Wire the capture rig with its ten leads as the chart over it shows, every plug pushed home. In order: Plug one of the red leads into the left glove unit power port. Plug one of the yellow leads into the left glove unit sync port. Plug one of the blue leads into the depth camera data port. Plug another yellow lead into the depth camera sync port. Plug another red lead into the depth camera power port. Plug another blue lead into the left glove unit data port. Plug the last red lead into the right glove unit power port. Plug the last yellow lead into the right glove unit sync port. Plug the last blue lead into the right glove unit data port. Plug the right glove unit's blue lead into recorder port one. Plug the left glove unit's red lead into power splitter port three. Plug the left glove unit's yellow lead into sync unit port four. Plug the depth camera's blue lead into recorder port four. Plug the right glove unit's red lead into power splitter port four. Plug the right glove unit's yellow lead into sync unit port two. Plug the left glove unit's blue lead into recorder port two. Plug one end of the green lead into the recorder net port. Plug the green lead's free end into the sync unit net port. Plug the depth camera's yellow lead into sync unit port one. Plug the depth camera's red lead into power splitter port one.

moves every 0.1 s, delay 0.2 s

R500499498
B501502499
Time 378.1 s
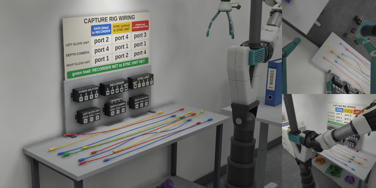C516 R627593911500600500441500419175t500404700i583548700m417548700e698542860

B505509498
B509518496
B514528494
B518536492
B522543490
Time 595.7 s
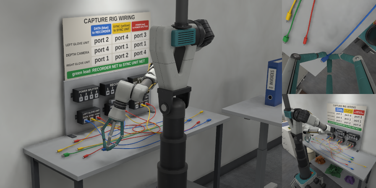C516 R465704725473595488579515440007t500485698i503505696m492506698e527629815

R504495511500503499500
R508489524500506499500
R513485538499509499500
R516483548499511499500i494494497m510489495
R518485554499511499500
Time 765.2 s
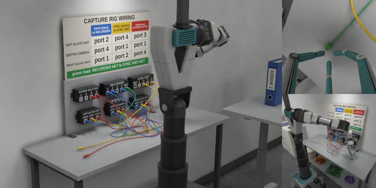C516 R560704888529594517416517552027t500480700i518510700m483510699e608585842

hold
R509501499
R517503499
R525507499
R525510498
R518514498
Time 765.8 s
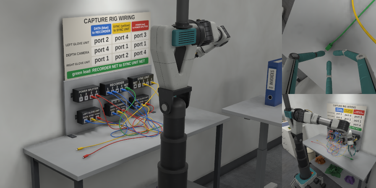C516 R563704888529594517416517552027t500480700i518510700m483510699e611584841

R509515499
R502514499
R500511498
R501507498
hold
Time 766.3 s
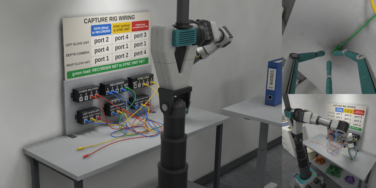C516 R568711888529594517416517551027t500480700i518510700m483510699e611586840

R503501496i501501500
R505501495i502501501
R506500494i503501501
R507499493i504501501
R507499493i505501501
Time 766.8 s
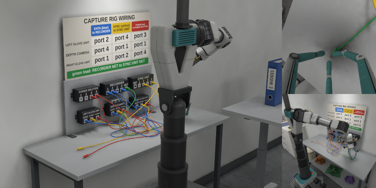C516 R569712888529594517416517551025t500480700i514510698m483510699e612586840

R507500493i506501502
R506500494
R505498494i505502502
R505493495i503502501
R503487495i500501500
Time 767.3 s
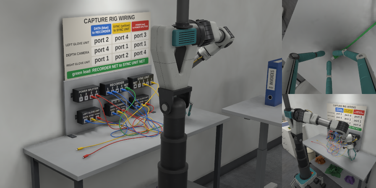C516 R572712886529594517416517551028t500480700i518509700m483510699e614586839

R496480495i498500499
R487476495500501500500i497499499
R481479495500502500500
R480485495
R486492496500502499500
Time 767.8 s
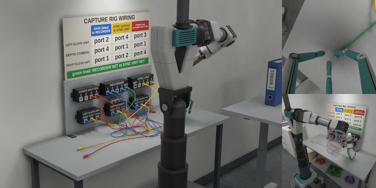C516 R570706884529594517416517552028t500480700i518510700m483510699e616584838

hold
R497498498
hold
hold
hold
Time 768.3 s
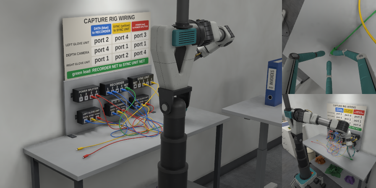C516 R566703883530594516417517554027t500480700i518510700m483510699e614584839

R501500499500499502500
R502502498499499505500
R503504498498499508500
R503505497497498510500
R503507498496498512500
R503508497496497513500
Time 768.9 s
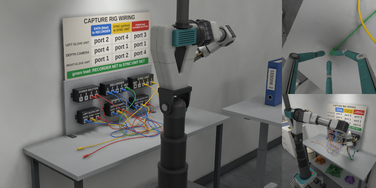C516 R566704883526595515416514553027t500480700i518510700m483510699e616584838

R504508498496497513500
R504507498496498512500
R503506498497498510500
R502505498498499508500
R501507498499499505500
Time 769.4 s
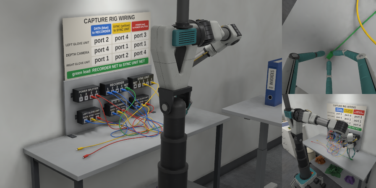C516 R566708882508599510413502549027t500480700i518510700m483510699e623582835

R501508498
R500509498
R499508498
R500505499
R499502499
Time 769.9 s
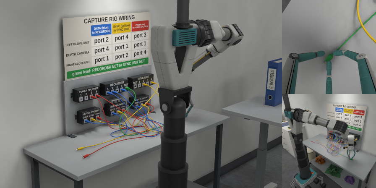C516 R566713882501600507412497548027t500480700i518510700m483510699e624582834

R498501499
R496501500
R495501502m499501501
R493501503
R493502503m498504502e490501506
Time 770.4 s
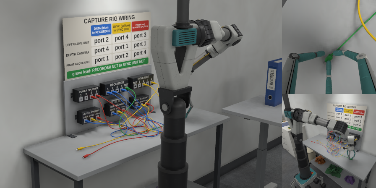C516 R566713882501600508412497548026t500480700i518510700m484508698e623582834

R492503503
R494505503m498505503
R494504503m499501501
R496503502m501499499
R497503500
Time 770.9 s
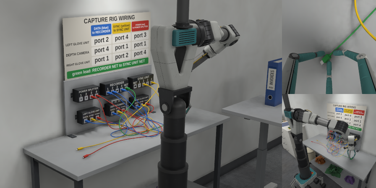C516 R563715884501600508412497548028t500480700i518510700m482511700e620583836

hold
hold
hold
hold
hold
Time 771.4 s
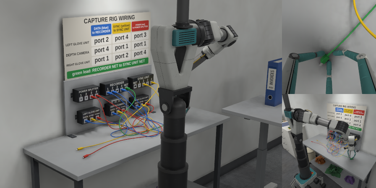C516 R561716885501600507412497548027t500480700i518510700m483510699e618584837

hold
hold
hold
R501495500501501502500
R501491500502502503500
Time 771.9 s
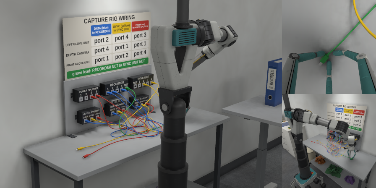C516 R561716885501600507412497548027t500480700i518510700m483510699e618584837

R501491500502502503500
hold
hold
hold
hold
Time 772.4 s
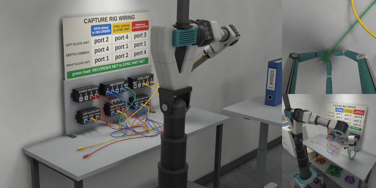C516 R562714886498600509413493550027t500480700i518510700m483510699e620583836

hold
hold
R503494496501500503500t500502500i498499500m502499500
R505491494502500506500t500504499i495498499m504497499
R509490492503500508500t500511497i487493496m513492496
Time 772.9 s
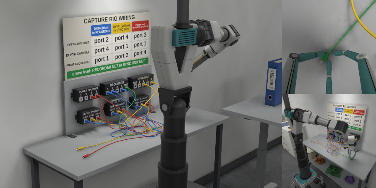C516 R561714886498600509413493550027t500480700i518510700m483510699e620583836

R509493491503499508500t500503499i496498499m503498499
R507497492t500497501i504502501m496502501
R505499494501500503500t500494502
R502500495501500501500
Rm499501501
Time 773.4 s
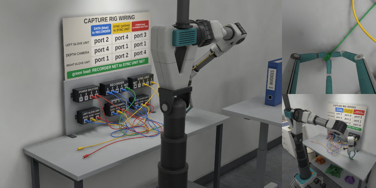C516 R564712883488598512414483549020t500483699i514508699m486508699e628580831

hold
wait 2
R501500498
R501501498
hold
R500501498
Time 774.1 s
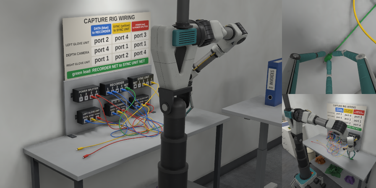C516 R565712883488598513414483549022t500483699i515509699m485509700e629580831

hold
R499501498
R499501499
R500501499
R500501498
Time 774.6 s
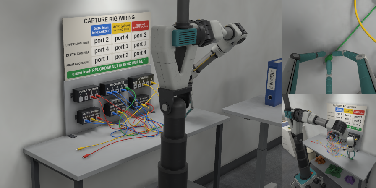C516 R565713883488598513414483549022t500483699i515509699m485509700e628580831

R500499499
R500498498
hold
hold
Rm499500500
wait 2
R499500498
R499501499
R498501499
R498501500
R497501500
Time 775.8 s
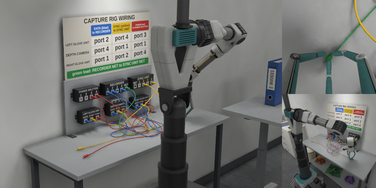C516 R565713883488598513414483549022t500483699i515509699m485508699e628580831

R496501500
R496501501m499502502
R496501501m499503502
R496501501m499504502
R496501501m498505502
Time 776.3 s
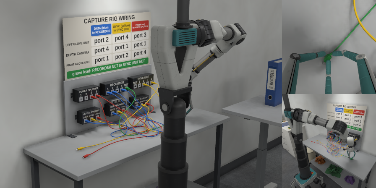C516 R563714884488598513414483549021t500483699i515509699m486506698e627581832

Rm497506503
R498502500
hold
Rm501498499
Rm501497499
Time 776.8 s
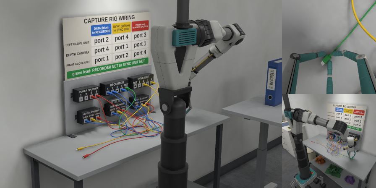C516 R562714885488598513414483549024t500483699i515509699m483512701e626581833

R500498498m501497499
hold
R500498498
hold
hold
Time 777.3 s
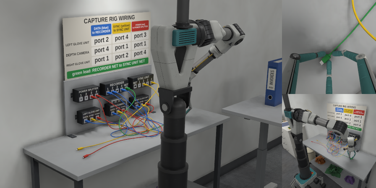C516 R562714885488598513414483549023t500483699i515509699m484509700e626581833

R500499498
R500500498
R500501498
R500502499
hold
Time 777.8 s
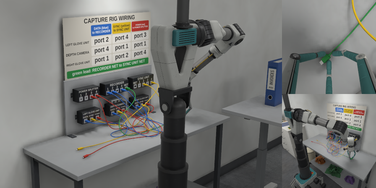C516 R562714885488598513414483549023t500483699i515509699m484509700e626581833

R500501498
hold
hold
hold
R498500498500501494500
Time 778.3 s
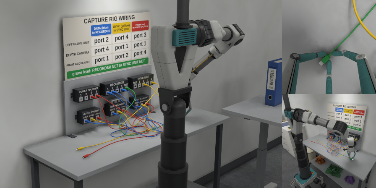C516 R562715885488598513414483549023t500483699i515509699m484509700e626582833

R496501498501501489500
R494501499501502484500
R494501499502502482500
R495501499502502482500
R495502499502502482500i500500501
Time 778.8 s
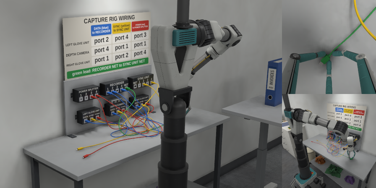C516 R562716885501599514414493550023t500483699i515509699m484509700e619585836

R497503499502502483500
R497505499501502485500i501501502
R500506499501502488500i503502502
R501507499501501492500i504503503
Ri506505503
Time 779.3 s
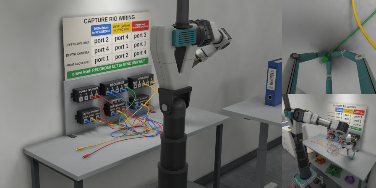C516 R561716884524596516416513552020t500482699i512506698m484509700e607590841

Ri507506504
Ri509507505
Ri510508506
Ri512509506
Ri513510506
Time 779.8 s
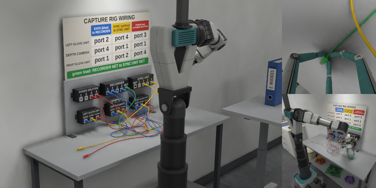C516 R560717885529594517417516553018t500482699i510505697m484509700e605590842

R504504499i514511506
R504502499i515511507
R505501500i516512507
R505501501i516512507
R505503502i516512506
R505506501
R504508501i514512505
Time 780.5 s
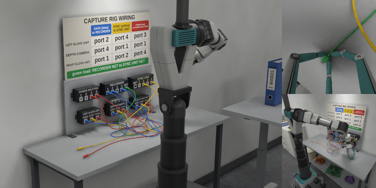C516 R561716885529594517416516553021t500482699i514507699m484509700e605590842

R504509500i514513505
R504510499
Ri514514505
Ri514515506
hold
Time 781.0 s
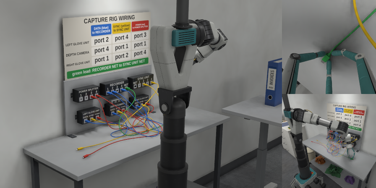C516 R561716885529594517416516553022t500482699i515506699m484509700e605590842

Ri515516506
Ri515517506
R504508500
R504506500498500500500i516517507
R504503501497500501500i516518507
R505501502494500503500
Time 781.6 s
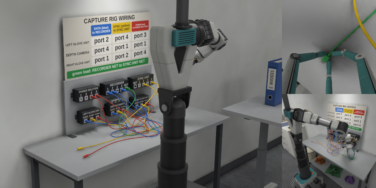C516 R562716885528595516416516552022t500482699i514507698m484509700e605590842

R504499502493500505500
R503499501494500505500i515516505
hold
R499502498500500500500i512513503
R498503497503500497500i511512503
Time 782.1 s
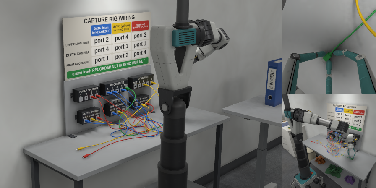C516 R563715886523597508415516551026t500482699i519512702m484509700e608588841

R497505497506500495500i510511503e491502503
R498507496507500495500i509510502e490506503
R498509497506500496500i509510503e490505503
R500511498504500497500i509510503e491507502
R501510499i510510504e494505501
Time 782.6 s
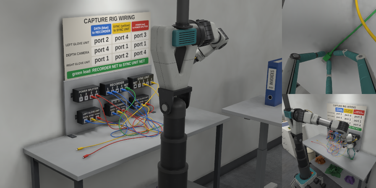C516 R562715886528595515416516552024t500482699i517510700m484509700e606589842

Ri510511504e496506500
hold
hold
Ri512513506
hold
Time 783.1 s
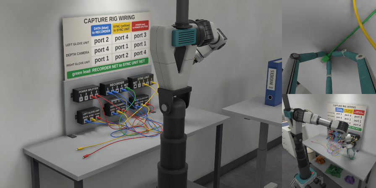C516 R561716885529594517416516552022t500482699i515508698m484509700e605590842

R505508500
R505510501
R506510501i513514507
hold
R506510501
hold
Ri514515507
Ri514515508
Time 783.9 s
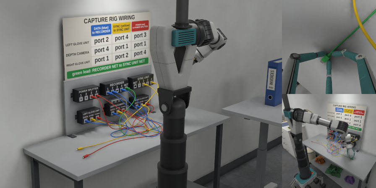C516 R561716885528594516416516552022t500482699i514508698m484509700e605590842

Rt500503500i506508505m503498499
Rt500505500i499501503m505497500
Rt500505500i498500502
Rt500501500i503502502m501499500
Rt500510496i495497499m511493495
Rt500517493i487493495m520488491
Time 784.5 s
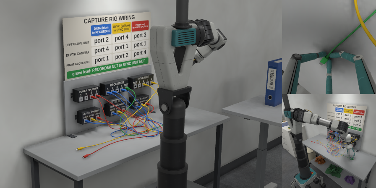C516 R562717886529594517416516552011t500486700i506503696m488507700e604590842

Rt500522491i480489491m527484487
Rm524485489
hold
R501501498
R501498498
R501494498
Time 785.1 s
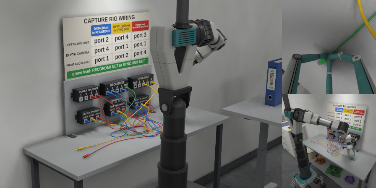C516 R563718886530594517417517552000t500490697i503503695m495503696e604590842

R501489498
R500482498t500512496i490493496m512492495
R500478498
R500476498
R500475498
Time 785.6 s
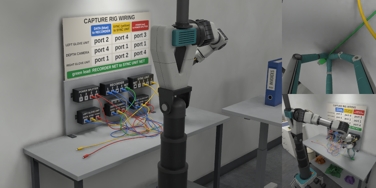C516 R563714886529594517416517552001t500490697i503503696m495504697e607588841

R500474498
R500474499
R500482499
hold
hold
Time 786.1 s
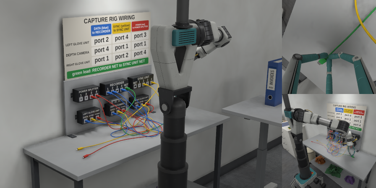C516 R563705886529594517416517552001t500490698i503503696m495504697e611585840

R500498498
hold
hold
hold
R504490493500496500500
R507480487500490500500
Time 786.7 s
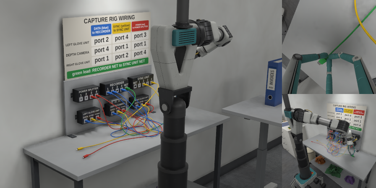C516 R563703886529594517417517552001t500490698i503503696m495504697e611584840

R509468479500484500500
R508462475500481500500
R500459473500479500500
R491460475500478500500
R484466478500477500500
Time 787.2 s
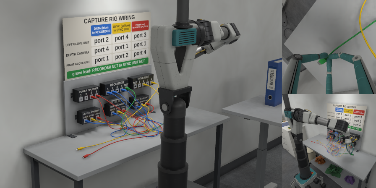C516 R565692880526594522408517536001t500490698i503503696m495504697e621580836

R481473483500476500500
R476476485500476500500
R471477486500476501500
R466476486500476501500
R463475486501476500500
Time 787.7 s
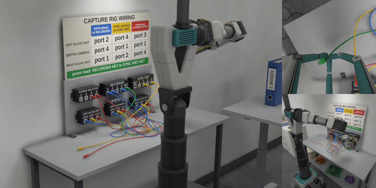C516 R556678872515594530401516498001t500490698i503503696m495504697e628577831

R462475485501477500500
R462475485500477500500
R461475486500476501500
R462476486500476501500e491495507
R464478488500476501500
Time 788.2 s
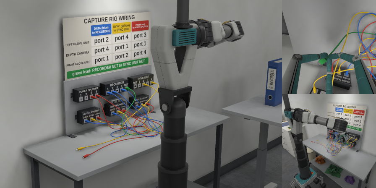C516 R539668866503594534408516464001t500490698i503503696m495504697e625577834

R467481491500476501500
R470486494500476500500
R471490498500477500500
R463496506501478501500
R456502515501479501500
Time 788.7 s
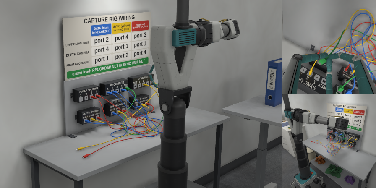C516 R524661863490594532427515434001t500490698i503503696m495504697e620575837

R457510520500481501500
R464514523500483501500
R474515520500487501500t500514496i489492495m514491494
R482511515501490501500t500516494i486490493m517489492
R490506509t500514495i488491494m515490493
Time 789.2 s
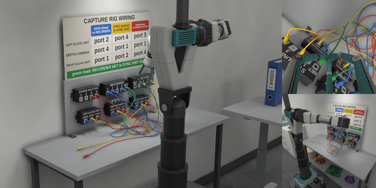C516 R507665871481594528447514416001t500491698i503503696m495504697e609577842

Rt500513495i489492495m514491494
R499500500
hold
hold
R498498500499499499500
R497497502499498498500
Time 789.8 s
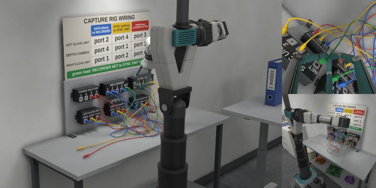C516 R504667874479594528451515414001t500491698i503504696m495504697e607577843

R496496504499498498500
R496497504
R495498504
R495498503
R495498503
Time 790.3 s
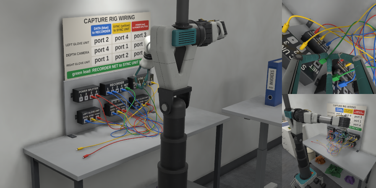C516 R503667875480595526454515413001t500491698i503504696m495504697e605577844

R495498503
hold
Rt500515495i486490494m516489493
Rt500517494i484488492m519487491
Rt500519492i481487490m521486489
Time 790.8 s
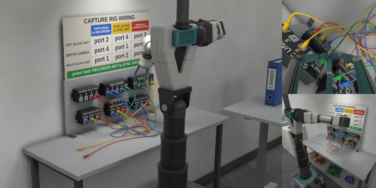C516 R501667876481595526454515413001t500491698i503504696m495505697e603577844

Rt500519492m522485489
hold
R497498502e498495501
R495497503e498495501
R494496505e494498502
R493497505
